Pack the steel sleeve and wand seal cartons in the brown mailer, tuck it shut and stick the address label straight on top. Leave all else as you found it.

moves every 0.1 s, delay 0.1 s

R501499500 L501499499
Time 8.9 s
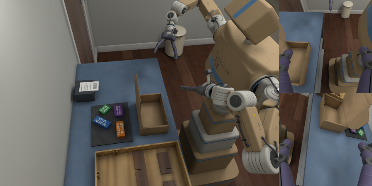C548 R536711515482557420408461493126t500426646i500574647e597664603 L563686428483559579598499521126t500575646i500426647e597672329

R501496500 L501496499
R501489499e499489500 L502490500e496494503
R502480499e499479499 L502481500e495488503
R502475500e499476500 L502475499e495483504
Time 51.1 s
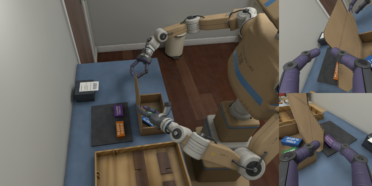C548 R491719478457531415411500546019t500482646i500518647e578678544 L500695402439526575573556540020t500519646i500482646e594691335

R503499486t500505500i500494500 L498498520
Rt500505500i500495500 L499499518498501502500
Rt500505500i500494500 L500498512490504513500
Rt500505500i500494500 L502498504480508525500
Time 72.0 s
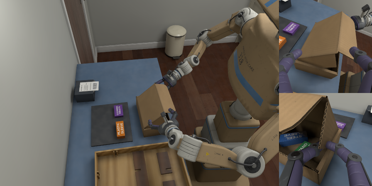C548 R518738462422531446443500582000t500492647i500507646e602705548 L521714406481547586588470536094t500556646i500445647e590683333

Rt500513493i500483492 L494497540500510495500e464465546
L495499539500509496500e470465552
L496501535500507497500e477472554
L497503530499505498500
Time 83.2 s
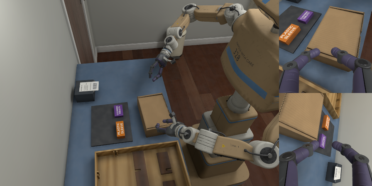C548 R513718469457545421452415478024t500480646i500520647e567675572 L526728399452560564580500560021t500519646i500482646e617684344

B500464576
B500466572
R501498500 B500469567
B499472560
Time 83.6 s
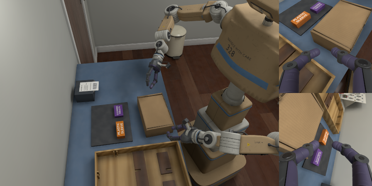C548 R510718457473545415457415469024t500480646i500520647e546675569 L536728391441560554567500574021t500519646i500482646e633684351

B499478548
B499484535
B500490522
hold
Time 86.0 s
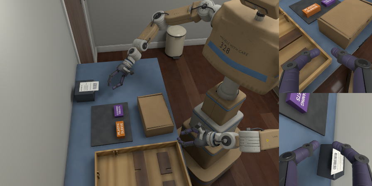C548 R453739477441545432448415489024t500480646i500520647e530681562 L546728384433560543554500584021t500519646i500482646e648684361

R475508515500509500500
R488503507
R497500502
hold
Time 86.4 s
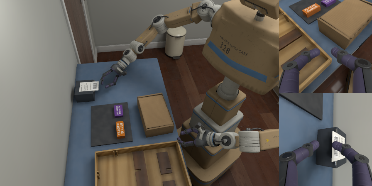C548 R443742483435545439447415494024t500480646i500520647e529684556 L546728384433560543554500584021t500519646i500482646e648684361

R502498500501501500500
hold
hold
R494498499
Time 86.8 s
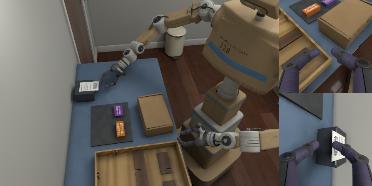C548 R443742483435545440447415494024t500480646i500520647e529684556 L546728384433560544554500584021t500519646i500482646e648684361

R487498498
R485499498500501500500
R485498498t500504500i500495500
R486499498t500504499i500494498
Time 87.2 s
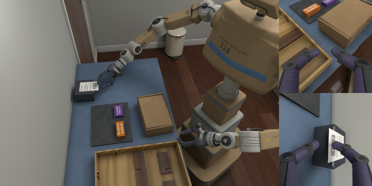C548 R436743482434545440447415494022t500480646i500520647e528685549 L546728384433560543554500584021t500519646i500482646e648684361

R488498499t500504500i500495500
R493498499500501501500t500505500i500495500
hold
Rt500505500i500495500
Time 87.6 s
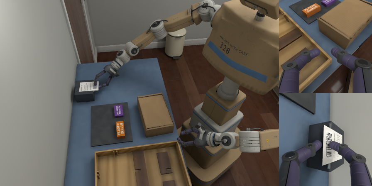C548 R432743481433545440447415495012t500486646i500514647e527685543 L546728384433560544554500584021t500519646i500482646e648684361

R503497501500500500500t500505500i500495500
Rt500505500i500495500
Rt500505500i500495500
R502498500t500503500i500499500
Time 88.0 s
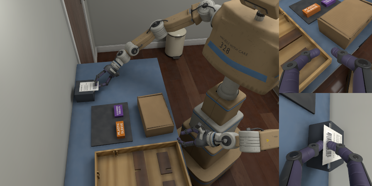C548 R432743481434545440447415495002t500491646i500510647e527685543 L546728384433560543554500584021t500519646i500482646e648684361

Rt500503498i500493497
Rt500507496i500487493
R502496500t500510495i500483491
R502485500
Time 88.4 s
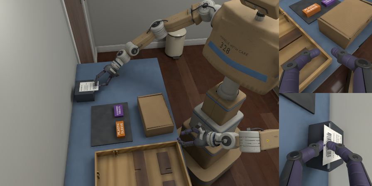C548 R432742481433545440448415495000t500493645i500508646e527685543 L546728384433560544554500584021t500519646i500482646e648684361

R503472501
R504462501e494479520
R504458500i500486493
R503457499t500504498i500490496
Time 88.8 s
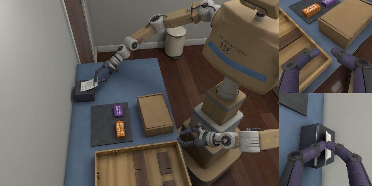C548 R433731482433545441447415495000t500494645i500507645e525680550 L546728384433560544554500584021t500519646i500482646e648684361

R506460496500499500500t500501499i500495498
R517467489500496500500
R531475480500494500500t500503499
R544486470500492500500i500494498
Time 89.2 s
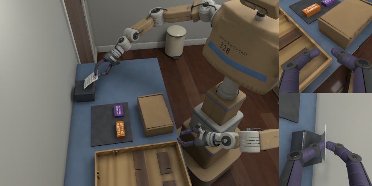C548 R437717478435545439448415493000t500493645i500506646e524672557 L546728384433560544554500584021t500519646i500482646e648684361

R553495463500490500500t500505498i500493497e502500505
R557500460499489500500t500506497i500491496e501502501
R557500461499488500500t500507497i500489495
R559500460500488500500t500505498i500491496
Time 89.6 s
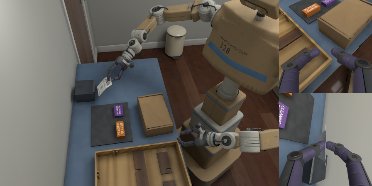C548 R462715461446545429449415485000t500494645i500506646e526672561 L546728384433560544554500584021t500519646i500482646e648684361

R558500460500489500500t500504498i500492497
R557500460500489500500t500502499i500495498
R558500460500488500500
R557499461500488500500t500503499e496508477
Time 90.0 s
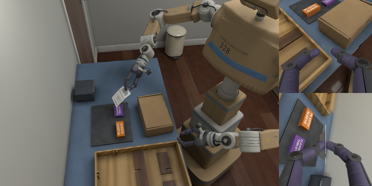C548 R486716444457545421453415477000t500493645i500506646e525676556 L546728384433560544554500584021t500519646i500482646e648684361

R558500460500489499500e496508474
R557500461500489499500e497509470
R557500461500489500500e499512468
R556500461500489500500e501512465
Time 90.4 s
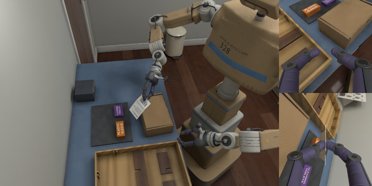C548 R510716428470545416456415470000t500493645i500506646e524680544 L546728384433560544554500584021t500519646i500482646e648684361

R557500461500489500500e503511462
R555500462499489500500e505510461
R552500465499490500500e506509462
R540500473500492500500
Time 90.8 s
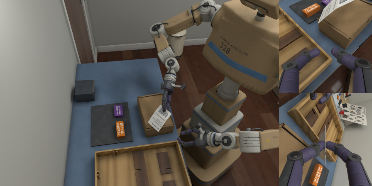C548 R531717413482545412461415465000t500493645i500506646e526684532 L546728384433560544554500584021t500519646i500482646e648684361

R528499482500494500500
R515499491
R505499499
hold
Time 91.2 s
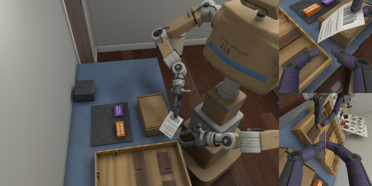C548 R541717406488545411463415462000t500493645i500506646e528686523 L546728384433560544554500584021t500519646i500482646e648684361

hold
hold
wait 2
R499498502
hold
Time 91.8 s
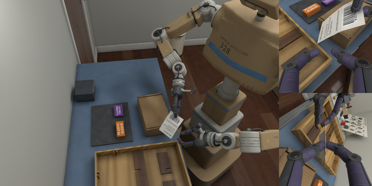C548 R540717406488545411463415462000t500493645i500506646e528686523 L546728384433560544554500584021t500519646i500482646e648684361

hold
R501499501
hold
B500501497
B501506487
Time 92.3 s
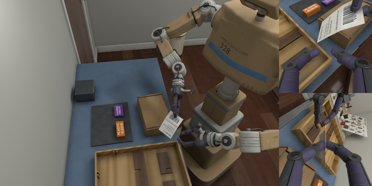C548 R540717406488545411463415462000t500493645i500506646e528686523 L546728384433560544554500584021t500519646i500482646e647684361

B502512474
B503519459
B504525447
B505529436
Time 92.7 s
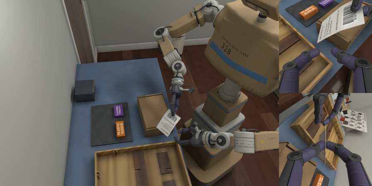C548 R537717409482545412461415465000t500493645i500506646e533686526 L541728386436560548560500580021t500519646i500482646e641684356

B505532431
B506534426
B506535422
B506535423
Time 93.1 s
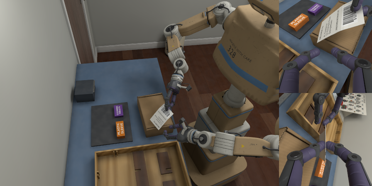C548 R530717419463545419454415474000t500493645i500506646e554686535 L528728396448560561576500565021t500519646i500482646e616684343

B506533428
B505530435
B504526443
B503521455
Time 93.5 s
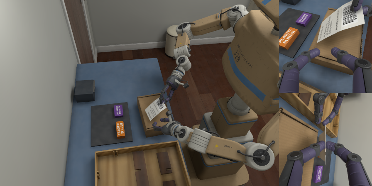C548 R524717430447545428449415484000t500493645i500506646e571686538 L519728407462560571588500548021t500519646i500482646e595684338

B503514469
B501508482
hold
hold
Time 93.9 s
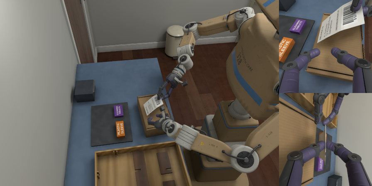C548 R523717434442545432448415488000t500493645i500506646e577686539 L515728412468560573591500540021t500519646i500482646e588684337

hold
hold
hold
hold
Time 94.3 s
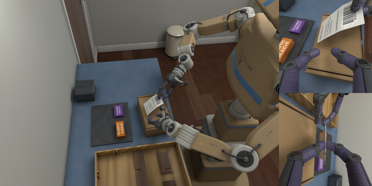C548 R523717434442545432448415488000t500493645i500506646e577686538 L516728412468560573591500541021t500519646i500482646e588684337

hold
R502506503499502500500
R502514505498503500500
R503516505498503500500
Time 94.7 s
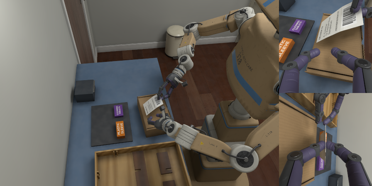C548 R523720435440544433448415490000t500493645i500506646e578688539 L516728412468560573591500541021t500519646i500482646e588684337

R502512503498502500500
R503511502
R505511501500501499500
R507511501500501498500
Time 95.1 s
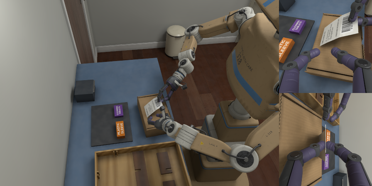C548 R524725436439543433447415493000t500493645i500506646e580691539 L516728412468560573591500541021t500519646i500482646e588684337

R509511502501500498500 L501499502
R510511503501500496500 L499500511
R510511503501500495500 L497501522
R507512502501500493500 L496502528
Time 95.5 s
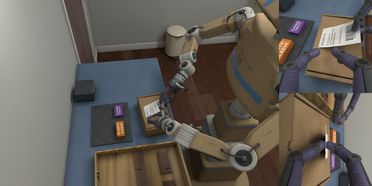C548 R527730436441547434443418492000t500493645i500506646e582693539 L515729415468560573591500540021t500519646i500482646e587685338

R505512502502500491500 L495503528
R502510501502500490500e491492494 L496507524
R500507500502500491500 L498511519
R499504500 L499515512
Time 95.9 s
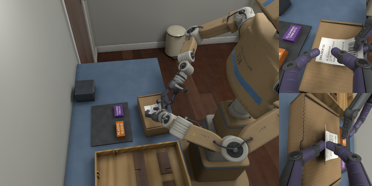C548 R529736437448556436433427490000t500493645i500506646e580692537 L512732426468560573591500540021t500519646i500482646e583686348

R500500500501500498500 L500517507
L501516503
R501498500 L502514502
L501511501
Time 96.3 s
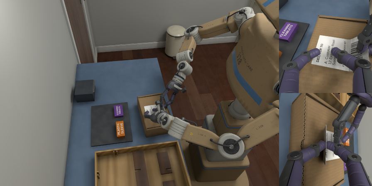C548 R528737437449558436431428490000t500493645i500506646e580691537 L512739428468560573591500540021t500519646i500482646e583689352

L501509500
L502508500
Rt500505498 L502508500
Rt500506497i500493497
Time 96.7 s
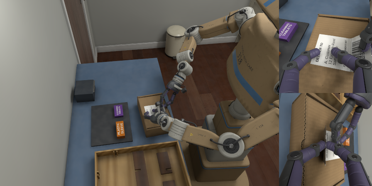C548 R528737437449558436431428489000t500493645i500506646e580691537 L512740428467558574592500540021t500519645i500482646e583689352

Rt500504498i500496498 Lt500497499i500505498
Lt500494498i500510497
Lt500491498i500513496
R501498499i500495498 Lt500491497i500511496
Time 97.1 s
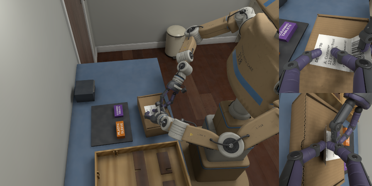C548 R528737437449558436431428489000t500493645i500507646e579691537 L512740429468558575592499540013t500518644i500488644e583689352

Rt500504498i500493498 Lt500502502i500492503
Rt500505498i500492497 Lt500504502
Rt500507497i500490496 Lt500505503
Rt500508496i500489494
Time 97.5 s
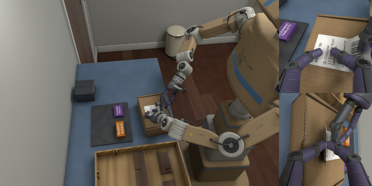C548 R528737437449558436431428490000t500494645i500507646e579691537 L512740429468558575592499540016t500518645i500486645e583689353

Rt500509496i500487494 Li500495502
Rt500504498i500494497 Lt500504502i500495501
Rt500499500i500500501 Li500495501
Rt500497500i500503500 Li500494502
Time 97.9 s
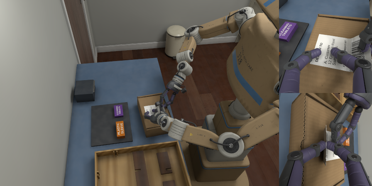C548 R528737437449558436431428490000t500493645i500507646e579691537 L512740428468558575592499540019t500518645i500483646e583689352

Rt500496500i500505500
Rt500493500i500507500 Lt500504503i500495502
Rt500493501
Rt500493501 Li500495502
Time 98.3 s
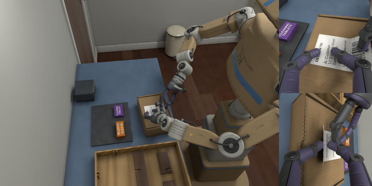C548 R528737437449558436431428490009t500487645i500513646e579691537 L512740428468558574592499540020t500518646i500482647e583689352

Rt500495501
R502498500t500496501
R504497500 Lt500505501
R506496500
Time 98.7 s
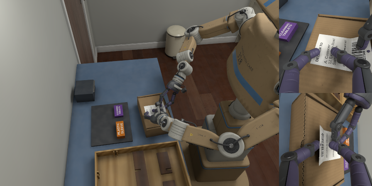C548 R528736437449558436431428490015t500482646i500514647e579691537 L512740428468558575592499540021t500519646i500481647e583689352

R507495500
R508495501t500501500 Li500495501
R509496501t500502499
R510496501t500503499 Lt500502501
